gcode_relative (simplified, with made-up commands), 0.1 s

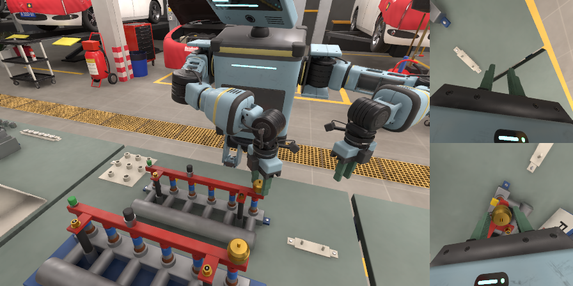R 457 107 1007, 1 0 -100, 78 63 1, 50. L 361 344 1034, 0 -1 -100, -64 77 -1, 28. Base. Camera 985 138 1486, -80 -27 -54, -32 95 0

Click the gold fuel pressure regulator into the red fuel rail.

T1 G91 G1 X-0.1 Y0.1 Z0.6
